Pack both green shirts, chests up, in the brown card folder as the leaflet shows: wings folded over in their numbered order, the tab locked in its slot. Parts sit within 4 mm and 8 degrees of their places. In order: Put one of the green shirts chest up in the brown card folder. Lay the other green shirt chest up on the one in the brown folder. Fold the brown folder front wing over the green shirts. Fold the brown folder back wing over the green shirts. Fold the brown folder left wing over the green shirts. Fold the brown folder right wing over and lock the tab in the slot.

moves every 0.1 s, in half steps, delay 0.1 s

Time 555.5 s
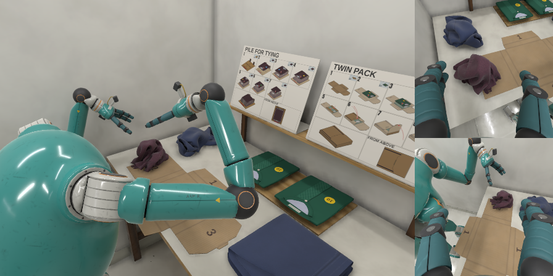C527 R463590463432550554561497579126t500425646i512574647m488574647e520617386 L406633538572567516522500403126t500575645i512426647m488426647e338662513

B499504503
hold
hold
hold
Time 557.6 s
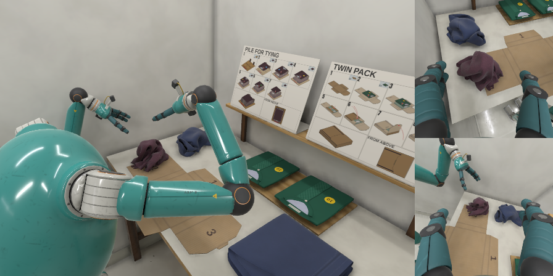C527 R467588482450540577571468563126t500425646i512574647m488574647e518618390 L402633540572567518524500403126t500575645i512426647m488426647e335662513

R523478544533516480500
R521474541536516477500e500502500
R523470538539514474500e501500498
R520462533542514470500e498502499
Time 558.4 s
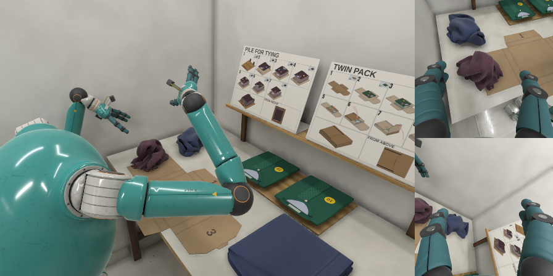C527 R476572497478501598554417513126t500425646i512574647m488574647e517619390 L402633539572567518524500403126t500575645i512426647m488426647e335662513

R480450498550506456500e499506504
R470448489551504452500e497506503
R457454482550502450500e497506503
R447460474550500448500e497506503
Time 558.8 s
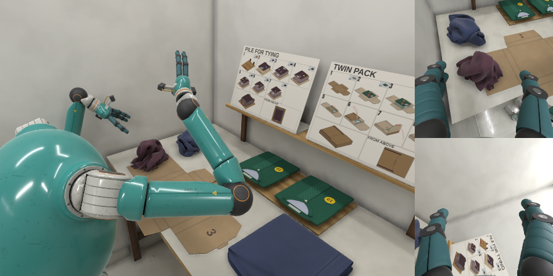C527 R471560496477472593522405477126t500425646i512574647m488574647e517620391 L402633539572567518524500403126t500575645i512426647m488426647e335662514

R438468468551498446500e498506506
R433478464549498443500e498506506
R429490465548498443500e498504508
R428500467548496441500e496502507
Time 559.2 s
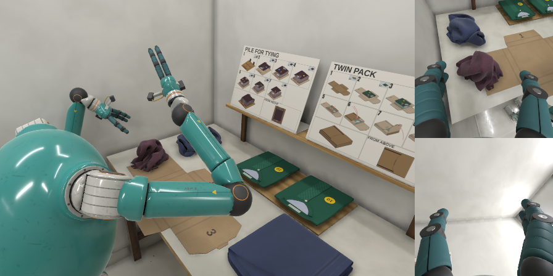C527 R457554489460453578484419443126t500425646i512574647m488574647e517621392 L402633539572567518524500403126t500575645i512426647m488426647e335662514

R434516475544496440500
R446530487538496438500
R458544501535498437500e498498514
R472556517528500437500e497498518
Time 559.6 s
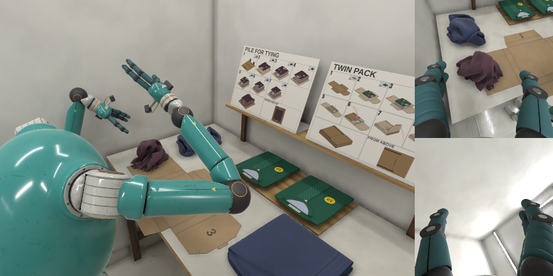C527 R442558484435455561456456421126t500425646i512574647m488574647e516621394 L402633539572567518524500403126t500575645i512426647m488426647e335662513

R488572536521502435500e496494520
R505584549513504433500e498488520
R526596562504508435500e498488520
R547606568498510435500e498486520
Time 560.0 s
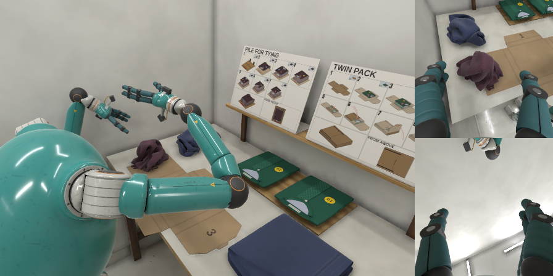C527 R441576493421482558442494419126t500425646i512574647m488574647e515620398 L402633539572567518524500403126t500575645i512426647m488426647e335662513

R564610568490512435500e496482522
R579616564483516437500e496484522
R594616558478518438500e496482520
R607614547473520440500e496484520
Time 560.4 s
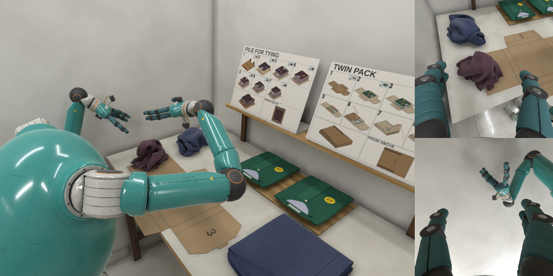C527 R456602507428525565437516424126t500425646i512574647m488574647e514618403 L402633540572567518524500403126t500575645i512426647m488426647e335662513

R615602533470520446500e495482519
R621596520467522449500e495484517
R623584508466524453500e495484517
R620578495465524457500e495488517
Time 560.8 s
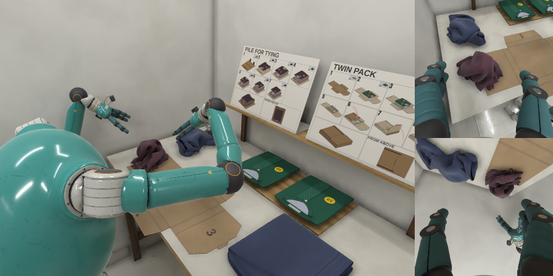C527 R479622513452560564435525428126t500425646i512574647m488574647e513615407 L402633540572567518524500403126t500575645i512426647m488426647e335662513

R616562485465522461500e496486515
R610552477467524463500e496488515
R602542469468524468500e494490513
R593532464471522471500e496490515
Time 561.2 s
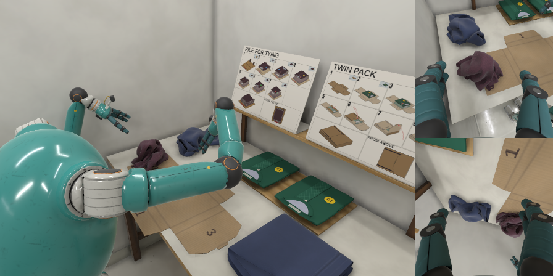C527 R509640509488587548430526434126t500425646i512574647m488574647e512613411 L402633539572567518524500403126t500575645i512426647m488426647e335662513

R581524463472520475500e495490511
R569520463475520478500e497492512
R559510467478518481500e497492510
R551510469479516486500e495494509
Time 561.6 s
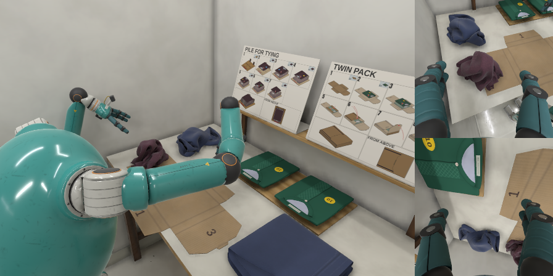C527 R527645500509595529425526440126t500425646i512574647m488574647e511611413 L402633540572567518524500403126t500575645i512426647m488426647e335662513

R539504472483512487500e496494507
R529500477488510490500e497496503
R521502483491508493500e499500504
R513502491495504496500
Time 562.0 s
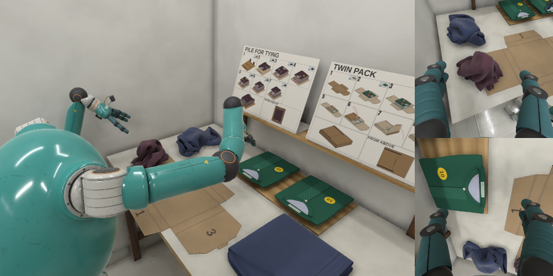C527 R535646494519597517421525444126t500425646i512574647m488574647e510610415 L402633539572567518524500403126t500575645i512426647m488426647e335662513

R505500497497502497500
R501498498
R498500499500500500500
hold
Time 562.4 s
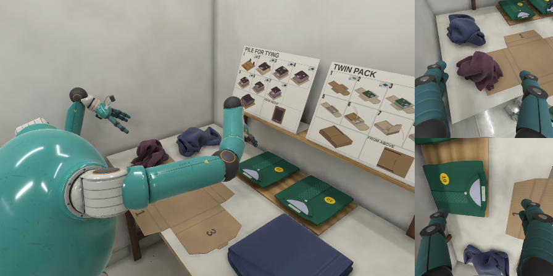C527 R536646493521597514421526444126t500425646i512574647m488574647e510610415 L402633540572567518524500403126t500575645i512426647m488426647e335662513

hold
L513518504499500502500e485500496
R500500500 L535542508498500506500e467496493
L545556511498500508500e460490495
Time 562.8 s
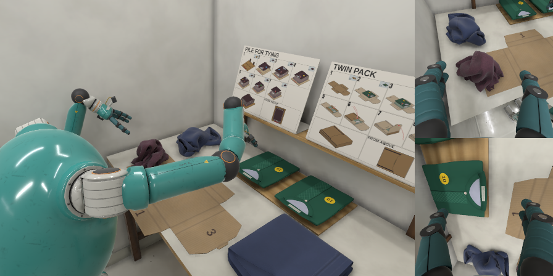C527 R536646493521597515421525444126t500425646i512574647m488574647e510610415 L405636540571568517524500403126t500575645i512426647m488426647e333662513

L546556513498500506500e463484500
L546558513498500506500e481492501
L544556515498500506500
L533540509499500504500
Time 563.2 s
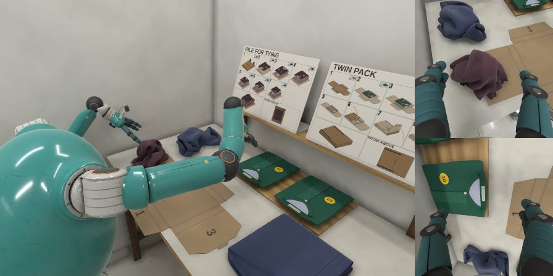C527 R536646493521597515421525444126t500425646i512574647m488574647e510610415 L415649543567572517524500403126t500575645i512426647m488426647e327660513

hold
hold
hold
hold
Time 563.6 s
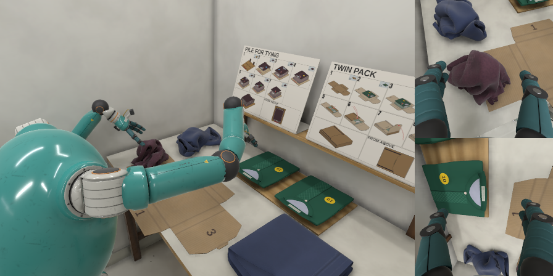C527 R536646493521597515421525444126t500425646i512574647m488574647e510610415 L417652544566573516524500403126t500575645i512426647m488426647e329661513

L502504501
L504508501
L506510502
L506510502
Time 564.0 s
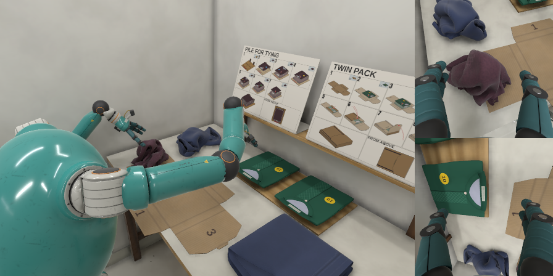C527 R536646493521597515421525444126t500425646i512574647m488574647e510610415 L418654544566573516524500403126t500575645i512426647m488426647e329661512

L504510501
L504510501
L506510502
L506510502
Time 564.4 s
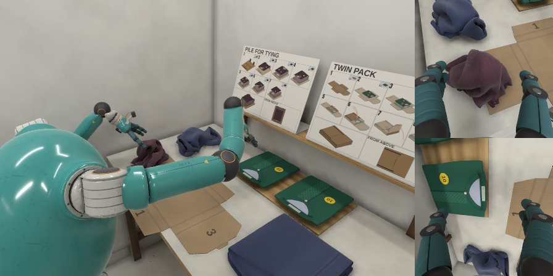C527 R536646493521597515421525444126t500425646i512574647m488574647e510610415 L419656544566573516524500403126t500575645i512426647m488426647e329662512

L506510502
L506508502
L504508501
L504510501
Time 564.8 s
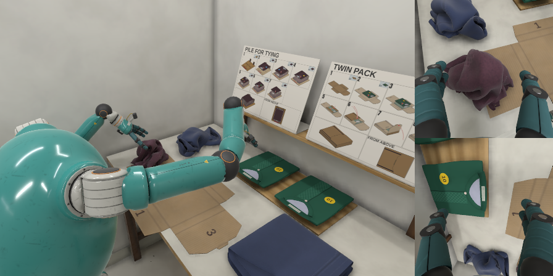C527 R536646493521597515421525444126t500425646i512574647m488574647e510610415 L420658544566573516524500403126t500575645i512426647m488426647e329663511

L506512502
L506510502
L504510501
L504510501
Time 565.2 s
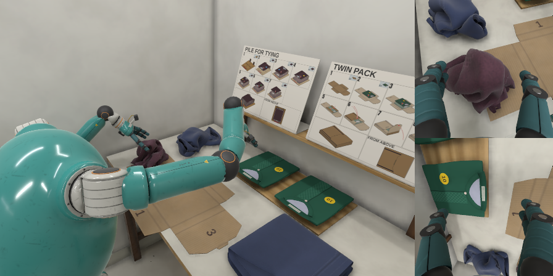C527 R536646493521597515421525444126t500425646i512574647m488574647e510610415 L421660545566573516524500403126t500575645i512426647m488426647e329663510

L506510502
L506510502
L506510502
L504510501
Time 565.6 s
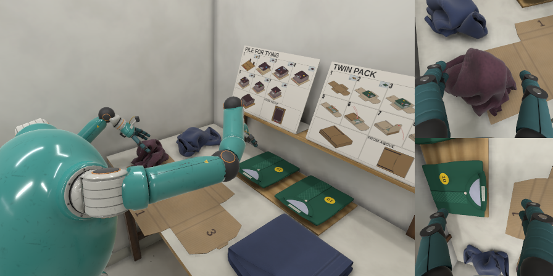C527 R536646493521597515421525444126t500425646i512574647m488574647e510610415 L422662545566573516524500403126t500575645i512426647m488426647e330664510

L504510501e506508493
L506510502
L506508502
L504508501
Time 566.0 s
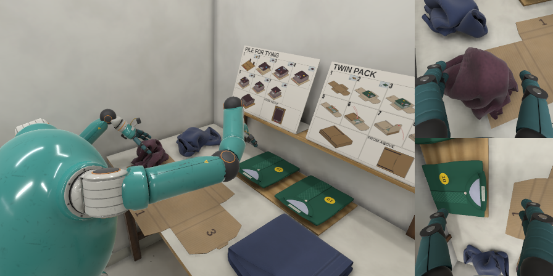C527 R536646493521597515421525444126t500425646i512574647m488574647e510610415 L424665545566573516524500403126t500575645i512426647m488426647e331665508

L504510501
L506512502
L506508502
L502504501
